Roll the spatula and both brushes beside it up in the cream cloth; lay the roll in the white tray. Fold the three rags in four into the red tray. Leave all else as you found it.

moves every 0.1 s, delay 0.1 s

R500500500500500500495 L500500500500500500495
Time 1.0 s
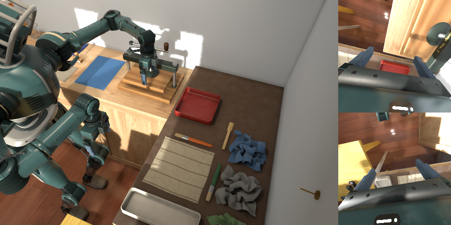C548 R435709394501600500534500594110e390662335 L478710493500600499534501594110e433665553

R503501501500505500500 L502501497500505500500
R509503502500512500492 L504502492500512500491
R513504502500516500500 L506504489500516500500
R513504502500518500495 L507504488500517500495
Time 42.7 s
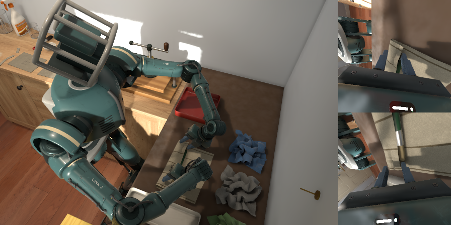C548 R501746369446582519575557466036e472686314 L519747417446582519575557466036e527686476

hold
R505494498499500496500 L505494498499500497500
R511488496498500493500 L511488496498500493497
R515486494497500491500 L516486494497500490500
R518489493496501490497 L520488492496501490500
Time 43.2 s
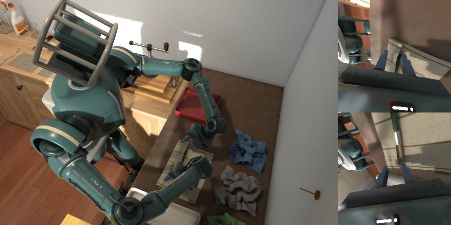C548 R505742367453587517579550464036e472682313 L524743415454587517579549464033e528683477

R522491491496501489500e500486498 L523491490496501489500
R524495489496500488500e502487500 L525495489496500488500
R525499488496500488500 L527499488496500488500
R524503489496500488500 L527502489496500488500
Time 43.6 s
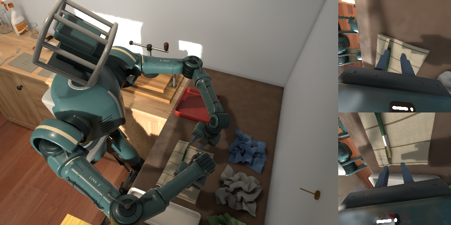C548 R515739362469594511586533461033e472677313 L534741410469594511586533461033e528679475

R523506489496500487500 L526506488495500487497e501495495
R521510490496501487497 L523509489495501487500
R517513492496501488500 L519513491496501488500
R513515494496500489500 L515515493496500489500
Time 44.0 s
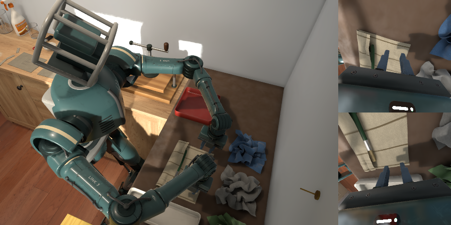C548 R525744358489599504590512459030e471677312 L545745405489599504590512459030e528678473

R509515496496500489500 L510516496496500489500
R505514498497500491500 L505514498497500491500
R502508499498500495500 L502508499498500495500
R500503499
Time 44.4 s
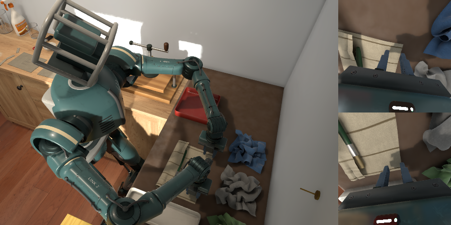C548 R527749357499600500591501458030e470678311 L547750404500600500591500458030e528680475

hold
hold
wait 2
R499504501 L499504500
R499507501 L498507501
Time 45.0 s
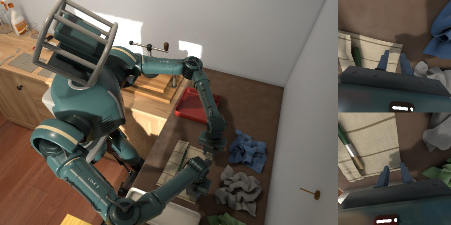C548 R526750357499600500591500458030e470679310 L547751404500600500591500458030e528681475

R498509501 L498508501
R498509500 L499508501
R499509500 L499509500
R500508500 L500508500
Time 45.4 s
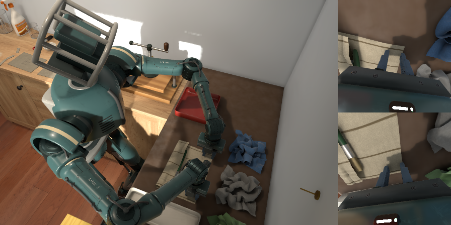C548 R526753357499600500591500458030e470680311 L546754405500600500591500458030e528683475

R500505500 L500505500
R500502500
R499502500500500500497 L500502500500500500497
hold
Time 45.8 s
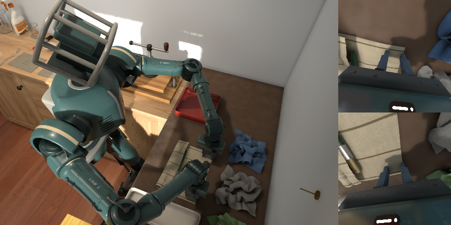C548 R526754357500600500591500458028e470681311 L546755405500600500591500458029e528683475

L500501500500500500490
hold
L500501500500500499510
hold
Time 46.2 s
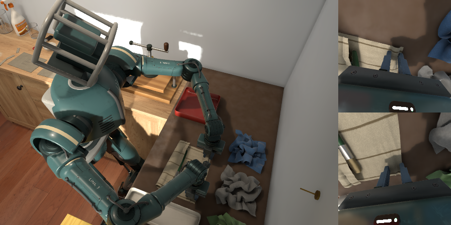C548 R526754357500600500591500458027e470681311 L546755404500600500591500458021e528683475

R500502500500500500503
hold
hold
R499502500501500501497
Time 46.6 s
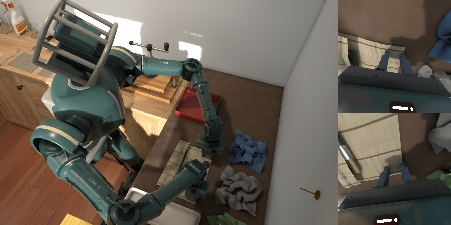C548 R526754357500600500591499458030e470681311 L546755404500600500591499458029e528683475

L500502501
R500502500500500500500
R499502500500500500496 L500502501500500500493
L499502501
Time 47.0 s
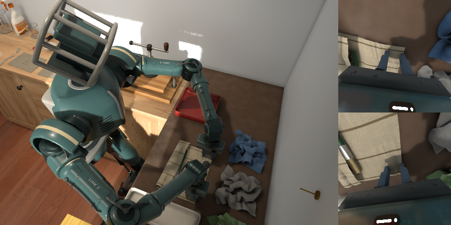C548 R526754357501600500591500458023e469681311 L546755405500600499591499458024e528683475

R498502500500500501496 L499502501501500500490
R497502501 L499502501
R497502501500500500495 L499502501500500500497
L498502501
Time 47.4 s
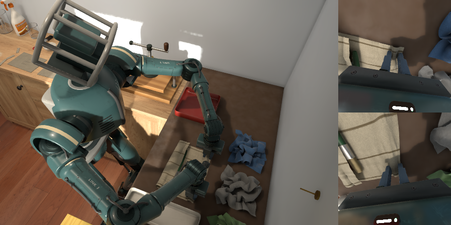C548 R525754357500600500591500458015e469681310 L546755405500600500591500458015e528683476

R498502500500500501496 L498502501500500500495
L498502501
R498502501500500500497 L499502501500500500497
R497502501 L498502501
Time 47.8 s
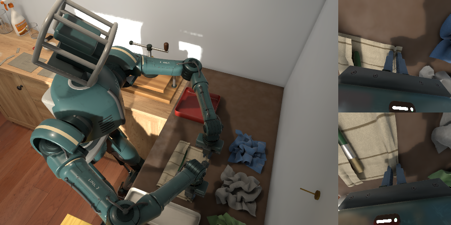C548 R524754357501600500591499458008e469681310 L545755405500600499591500458005e528683476

L499502501501500500504
hold
hold
L499502500500500500495
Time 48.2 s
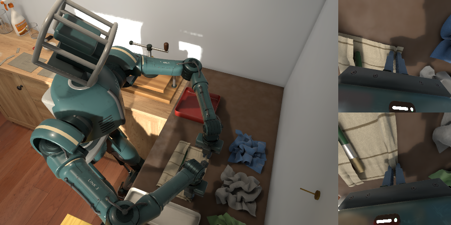C548 R524754358501600500591499458008e469681310 L545755405500600500591500458008e528683476

hold
hold
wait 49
R499495500 L500496501
R498489501 L499489501
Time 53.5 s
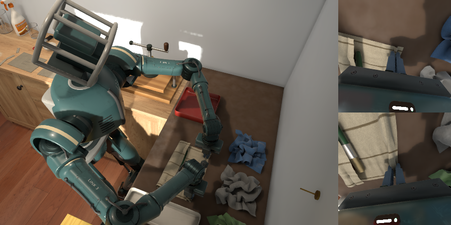C548 R524753358500600500591500458008e469681310 L544755405500600500591500458002e528683476

R497485502 L497484501e501489504
R495484502 L495483502e501488504
R493484502 L493484503
R492485503 L492485504
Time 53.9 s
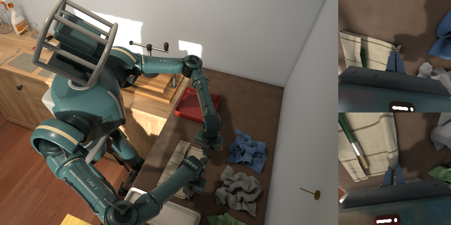C548 R522747358500600500591500458008e468677308 L542748406500600500591500458002e528679478

R491487504499500500500 L490486505500500499500
R490488505499500499500 L489487505499500498500
R488488505499500497500 L488487506499500497500
R487488505499500497500 L487488506499500497500
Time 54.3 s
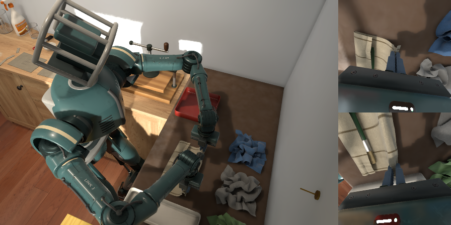C548 R517741361503600499591497458008e466674306 L538742409503600499591497458002e528676483

R486490505499500497500 L486490506499500497500
R486491506499500497500 L485491507499500497500
R485492506499500498500 L484492507499500497500
R484493507499500498500 L484493507499500498500
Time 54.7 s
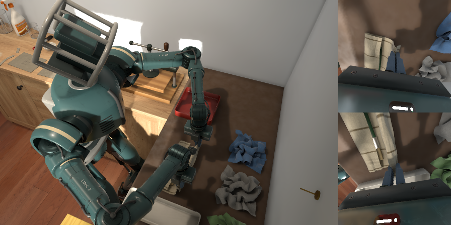C548 R511737363507600497591492458008e464672304 L531737411508600497591492458002e527674488

R484495507499500497500 L483495507500500498500
R484496507499500497500e497494497 L483497508500500497500
R483497507499500497500e498494498 L483498508499500497500
R483499507499500497500 L483499508499500497500
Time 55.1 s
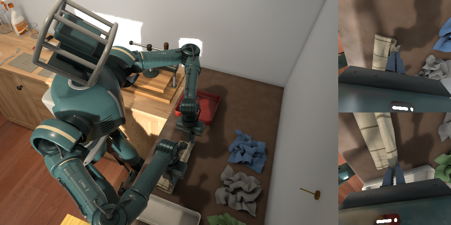C548 R504735367512599496590487459008e463670303 L524735415512599496590487459002e526673491

R483502507499500498500 L483501508499500497500
R483502506499500498500 L483503507499500497500
R484503506499500497500 L483504507499500497500
R484505506499500497500 L483506508499500497500
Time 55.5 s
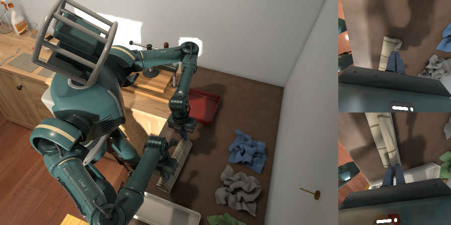C548 R498735369516599495590484459008e462670303 L517736418516599494590483459002e525674494

R485507506499500497500 L485508507499500497500
R487509506499500497500 L487509506499500497500e500502502
R488511505499500497500e505505504 L488511506499500496500
R489512504498500497500 L489513505499500496500
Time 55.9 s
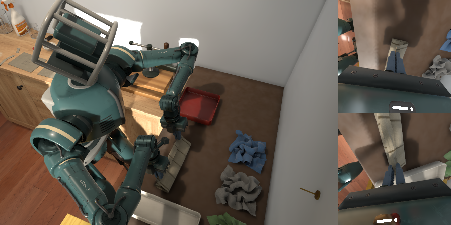C548 R492739372521598493589478459008e464673304 L510740421521598492589478459002e525675495

R491512504499500497500 L491514504
R493514503 L494515503500500498500
R495515501500500499500 L496516502
R498513501 L498514501
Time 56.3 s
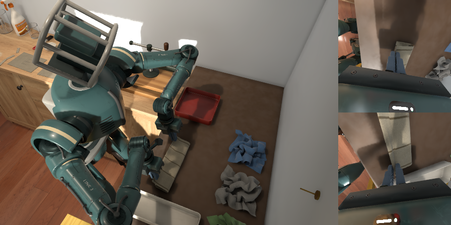C548 R488744374524597492588475459008e465677306 L507746422524597491588474459002e525680494

R499508500 L499509501
hold
hold
R499500500
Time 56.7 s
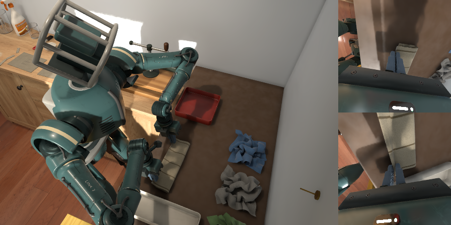C548 R488747374525597492588474459008e465678306 L506749422525597491588474459002e525681494

hold
hold
R499501500 L499501501
R498502501 L497502502
R497503501 L496503502
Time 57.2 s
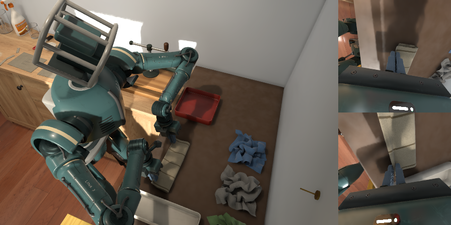C548 R488748374525597492588474459008e465678306 L506749423524597491588474459002e525681494

R497503501 L497502502
R497502501 L497502502
R497502501 L497502502
R498501501
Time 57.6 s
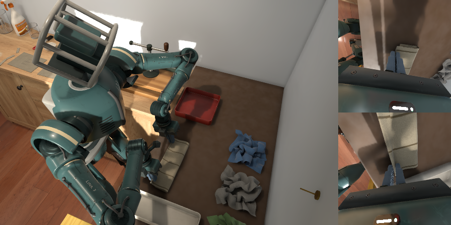C548 R486749375524597492588474459008e466679306 L505750423524597491588474459002e524682494

hold
hold
R499500500500500500504 L499500501500500500510
R497499500500500500516 L498500501500500500522
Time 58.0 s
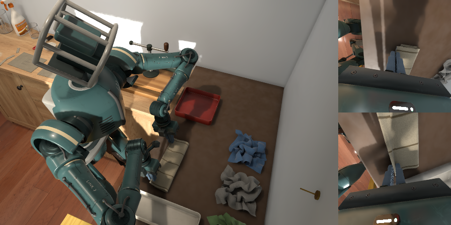C548 R486749375524597492588474459012e466680307 L504750424524597491588474459007e524682494

R497499501 L497500501
R497499501500500500515 L497499501500500500520
R497499501 L497499501
R497498501 L497498500
